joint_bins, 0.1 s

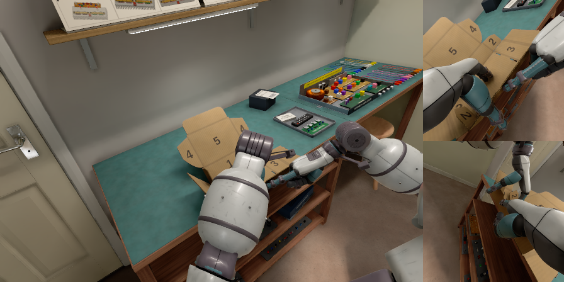R joints 28 20 -18 133 42 -77 -21, 505 -25 794, 12 18 -98, 52 82 21, 0, tips 35 100 109, 38 176 122, 7 46 84. L joints 59 42 -42 128 41 -88 31, 581 113 833, -13 7 -99, -89 44 15, 119, tips 21 14 152, 30 -130 153, 6 -130 155. Torso joints 424. Base. Camera 159 499 1431, 72 -42 -56, -57 -82 -11

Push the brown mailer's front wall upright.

128 128 128 128 128 128 128 0 128 128 128 128 128 128 128 128 128 128 128 128 128 128 128 128 233 128 128 128 128 128 128 128 128 128 128 128 128 128
